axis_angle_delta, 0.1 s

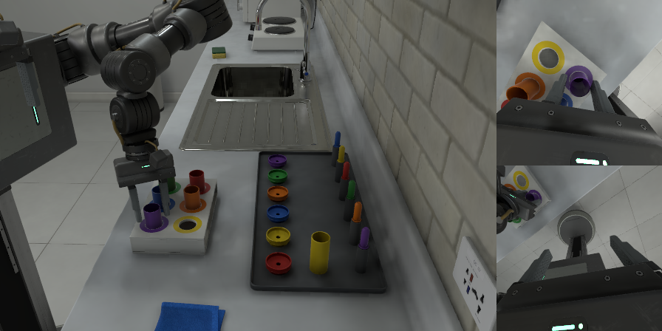R 296 -113 342, 0 0 -100, 0 -100 0, 110. L 421 55 74, 15 -15 -98, -71 -71 0, 46. Base. Camera 909 -556 606, -35 80 -49, 92 40 -2

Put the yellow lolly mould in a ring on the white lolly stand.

right position: 0.0 0.0 0.0
left position: 0.0 0.0 0.0; rotation: 0.09 0.98 -0.20 0.1
base: 0.0 0.0 0.0
